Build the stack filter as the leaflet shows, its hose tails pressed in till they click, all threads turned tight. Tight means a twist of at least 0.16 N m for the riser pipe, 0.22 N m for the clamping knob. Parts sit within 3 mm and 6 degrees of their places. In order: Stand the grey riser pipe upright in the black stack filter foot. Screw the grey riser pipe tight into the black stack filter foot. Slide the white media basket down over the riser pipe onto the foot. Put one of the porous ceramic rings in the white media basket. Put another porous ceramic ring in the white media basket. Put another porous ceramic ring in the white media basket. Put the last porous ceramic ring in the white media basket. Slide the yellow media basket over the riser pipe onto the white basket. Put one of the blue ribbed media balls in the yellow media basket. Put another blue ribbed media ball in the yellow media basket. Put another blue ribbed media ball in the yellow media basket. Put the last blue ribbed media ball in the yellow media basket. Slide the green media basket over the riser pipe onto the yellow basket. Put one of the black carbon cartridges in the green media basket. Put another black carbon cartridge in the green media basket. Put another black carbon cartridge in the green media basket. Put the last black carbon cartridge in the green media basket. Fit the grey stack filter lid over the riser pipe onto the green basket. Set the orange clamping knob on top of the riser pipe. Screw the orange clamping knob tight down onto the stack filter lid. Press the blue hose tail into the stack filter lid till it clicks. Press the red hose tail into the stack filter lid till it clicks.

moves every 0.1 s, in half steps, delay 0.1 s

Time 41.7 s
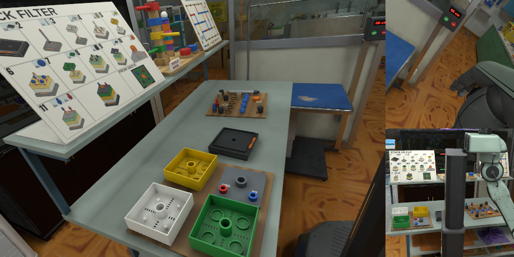C531 R756561491500600500556500583115t519487648i527625649m505626650r484626645e707573423

B555500499
B550500499
B545500499
B538500499
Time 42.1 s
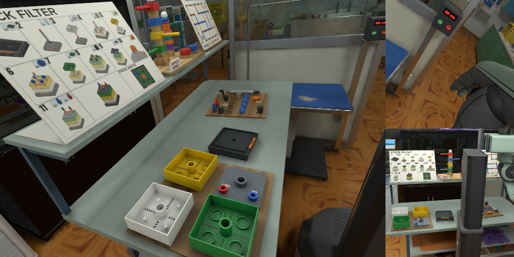C531 R770561511500600499556500583115t519487648i527625649m505626650r484626645e721573444

B531500499
B524500500
B515500500
hold
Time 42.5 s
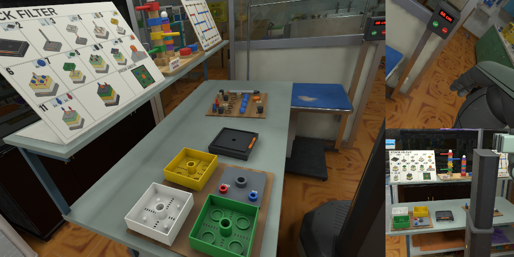C531 R777561522500600499556501583115t519487648i527625649m505626650r484626645e730573456

B501500502
B500500506
B500500511
B500500517
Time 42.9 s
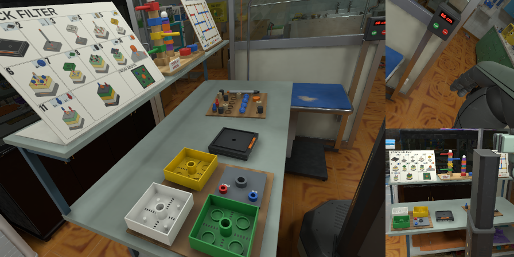C531 R775561523500600500555500584115t519487648i527625649m505626650r484626645e729573457

B500500521
B500500525
R498498499 B500500529
B500500534
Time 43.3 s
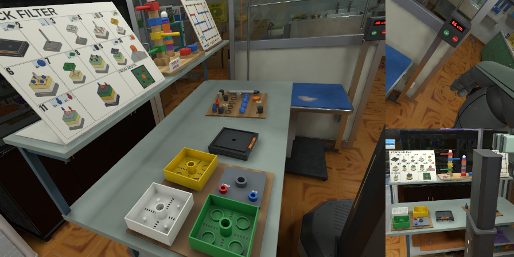C531 R766561529500600500548500588115t519487648i527625649m505626650r484626645e725573460

R499500502 B500500538
B500500542
B500500545
R498500499 B500500549
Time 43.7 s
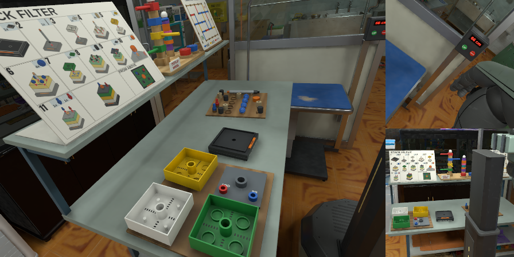C531 R752561538500600500538500592115t519487648i527625649m505626650r484626645e720573464

B500500552
B500500555
B500500558
B500500561
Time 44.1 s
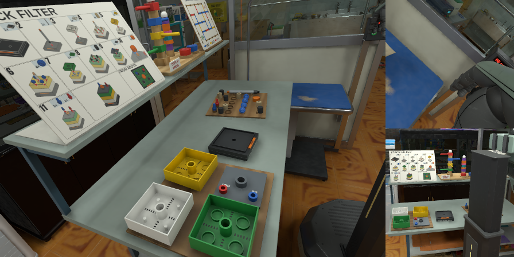C531 R730561546500600500523500597115t519487648i527625649m505626650r484626645e710573468

B500500563
B500500565
B500500567
B500500568
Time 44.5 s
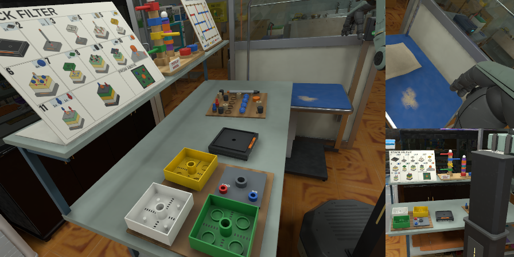C531 R701561552500600500504500600115t519487648i527625649m505626650r484626645e697573472

R497500500 B500500569
B500500570
B500500571
B500500571
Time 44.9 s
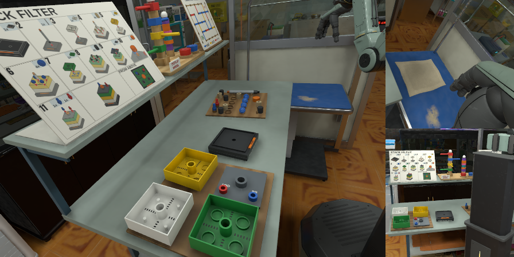C531 R669561552500600500482500598115t519487648i527625649m505626650r484626645e682573473

B500500570
B500500570
B500500569
B500500568
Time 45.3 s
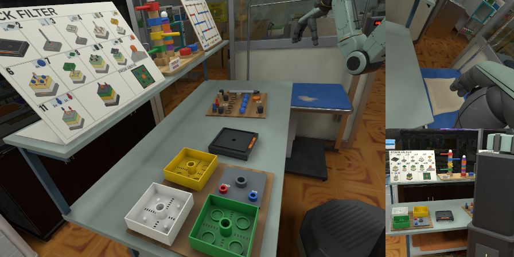C531 R637561545501600500462500592115t519487648i527625649m505626650r484626645e668573470

B500500567
B500500565
B500500563
B500500561
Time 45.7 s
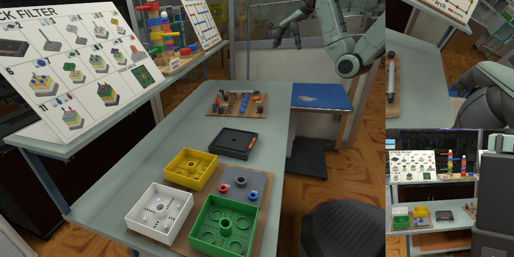C531 R610561532501600500444500583115t519487648i527625649m505626650r484626645e655573465

R502498500 B500500558
B500500555
B500500552
B500500548
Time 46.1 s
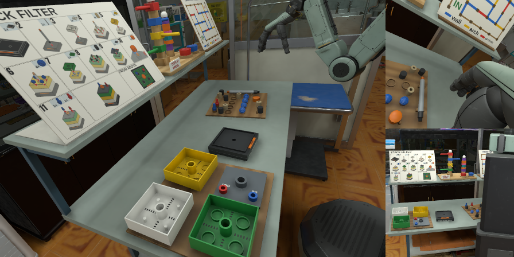C531 R589561517501600500430500572115t519487648i527625649m505626650r484626645e644573459

B500500545
R500500502 B500500541
B500500538
B500500534
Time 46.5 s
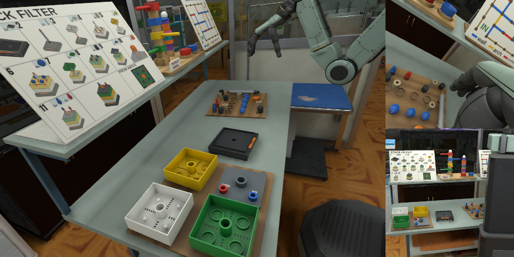C531 R574561503501600500421500562115t519487648i527625649m505626650r484626645e637573452

R502500501 B500500529
B500500524
B500500520
B500500516
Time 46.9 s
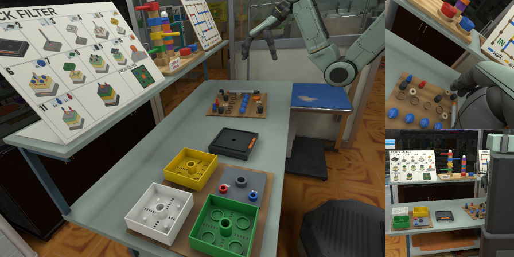C531 R566561492500600500416500554115t519487648i527625649m505626650r484626645e632573447

R502500501 B500500511
B500500506
hold
hold
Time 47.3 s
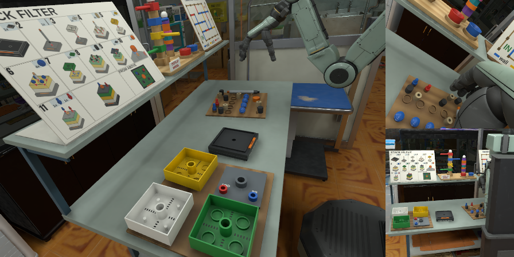C531 R564561490500600500415500552115t519487648i527625649m505626650r484626645e631573446

hold
E513500
E539500
E573500
E604500
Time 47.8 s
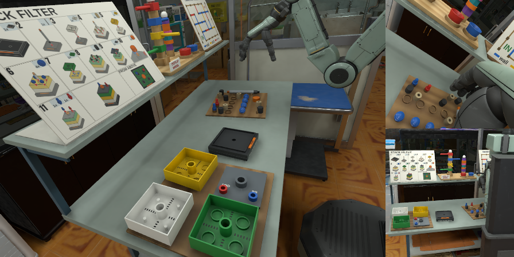C531 R564561490500600500415500552115t519487648i527625649m505626650r484626645e631573446

E627500
E636500
E631500
E612500
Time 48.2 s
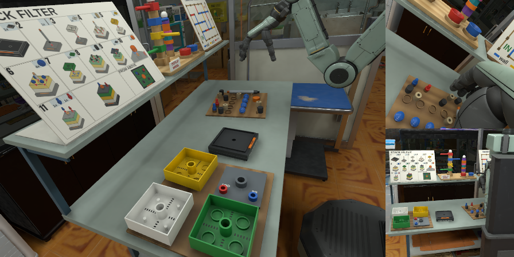C531 R564561490500600500415500552115t519487648i527625649m505626650r484626645e631573446

E581500
hold
hold
hold
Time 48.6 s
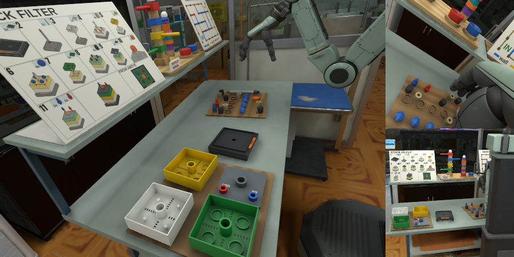C531 R564561490500600500415500552115t519487648i527625649m505626650r484626645e631573446

hold
hold
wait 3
Ri498500500m500485500r500494501
Ri495500500m500453488r500468498
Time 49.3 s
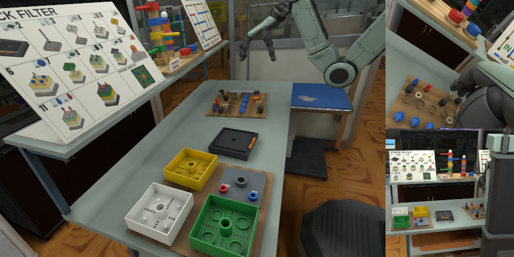C531 R564561490500600500415500552115t519487648i527625649m505626650r484626645e631573446

Ri493500499m502433460r501430472
Rm503446443r503432442
Rm503475454r506462442
Rr503490466
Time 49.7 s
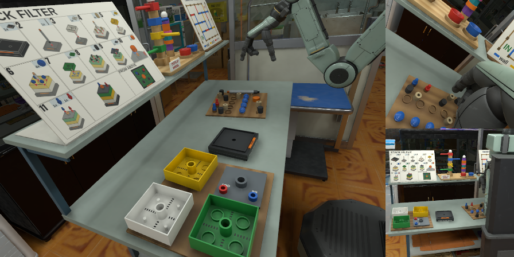C531 R564561490500600500415500552085t519487647i521625648m507558612r484557618e631573446

Rm500499494
Rr500499494
hold
hold
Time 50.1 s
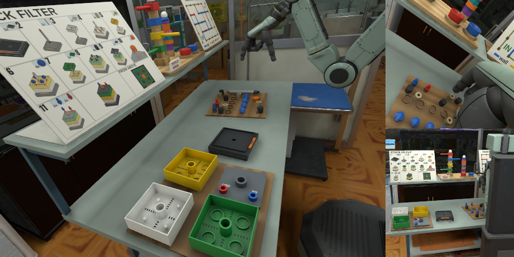C531 R564561490500600500415500552083t520487647i520625648m508552590r487548583e631573446

hold
R498508509500506500500t500502501i499492502
R494516520500514500500t500505501i500488502
R488526531498522500500t500508501i500486501
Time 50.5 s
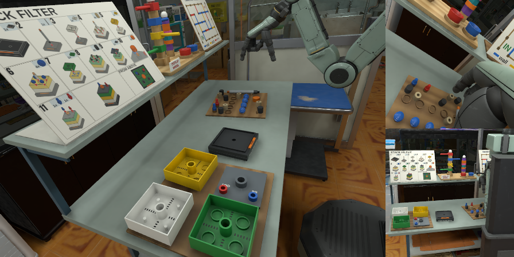C531 R564562491500600500416500555080t520488648i519621649m508552590r487548580e632573446

R486534542498528502500t500510501i500488500
R485538546498534502500t500510501i500490500
R485540548500534502500t500507500i500490500
R485540548500534502500t500505499i500490500
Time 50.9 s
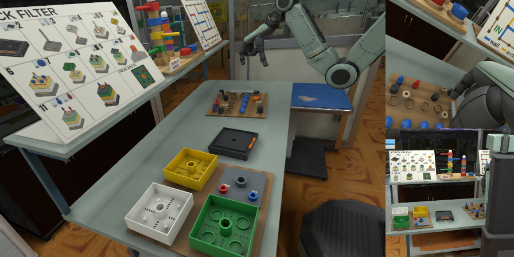C531 R561568499499600498428501570062t520498650i520606650m508552590r487548580e632574445

R483540548500534502500t500503498i500489500
R483538548500534502500t500506499i500489500
R483538548500536502500t500508500i500489500
R483540546501536504500t500510500i500495500
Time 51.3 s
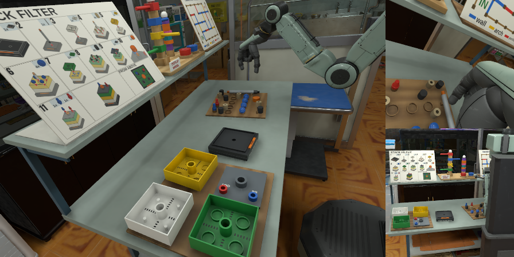C531 R558577510498600497448501586049t520505649i520593650m508552590r487548580e631573445

R483540546501534504500t500511500i500495500
R485540546502534502500t500511500i500496500
R483538548502534502500t500511500
R483538548501534504500t500511500
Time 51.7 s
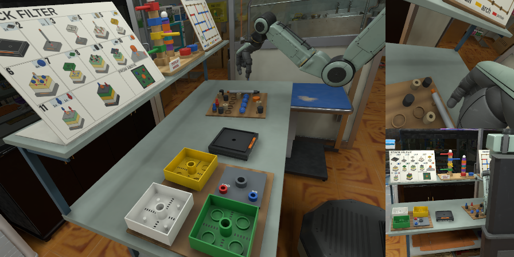C531 R554587521496600498476501597031t520519649i520585650m508552590r487548580e627571447

R483540548501536504500t500508499i501490498m500500499r500500499
R483540548502536502500t500499500i500499500m500501500r500501500
R483540546502534502500t499500500
R483538546501534504500t500503500i499500500
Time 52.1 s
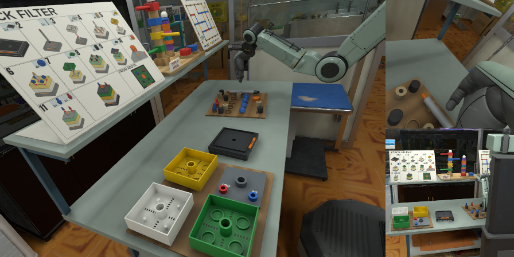C531 R551595531494600499499501600019t520527648i521579649m508552589r487548579e623567451

R483538546501534504500t501518496i502484496m500500497r500500497
R486534542502530502500t500502500i499502500m500499500r500499500
R489528535502526502500i499506501
R493518524502518502500m500500502
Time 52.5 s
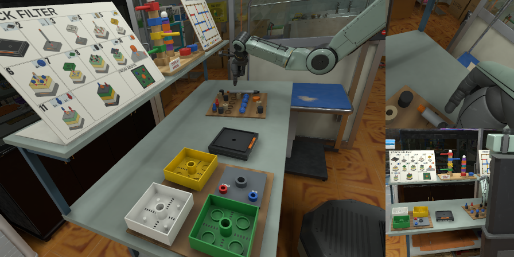C531 R548603540493600501523501597007t520536647i521573648m508553588r487549578e616561456

R495510515502510502500
hold
R500500500500502500500
hold
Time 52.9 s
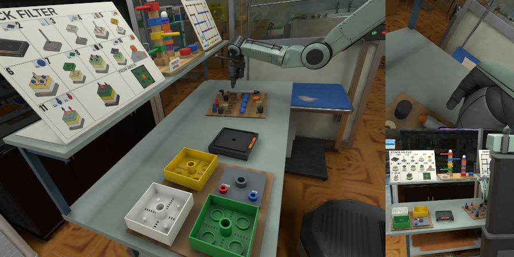C531 R547606544492600503532500595020t519529649i520583650m508552590r487548580e613557459

hold
hold
hold
R495516503t500503500i500497500
R491534506t500504500m500500499r500501499
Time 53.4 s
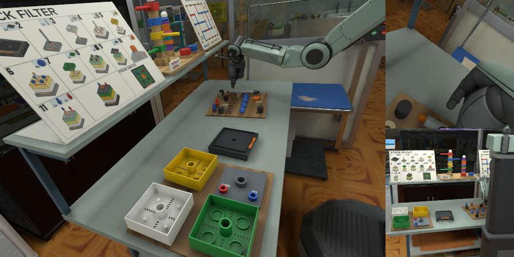C531 R547606544492600503532500595020t519529649i520583650m508553590r487548580e613557459

R491542504t500502500i500499500r500501500
R493542504t500501500i500499500
R496534501t500503499i500496499m500500498r500500499
R500524500t500501500i500499500m500500501r500499500
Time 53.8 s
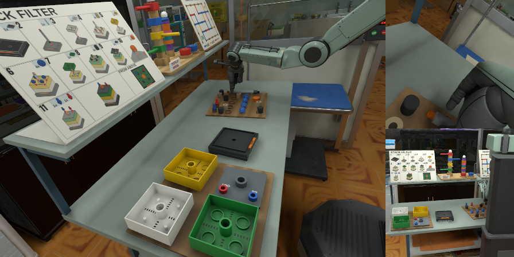C531 R545615545492600502532500595016t519532649i520581650m508552589r487549579e611555460

R500512500t500502500i500498500m499500500
Rt500502500i500498500m500500498r500500498
Rt500499500i500501500m500500501r500500501
Rt500500501i500499500r500500501
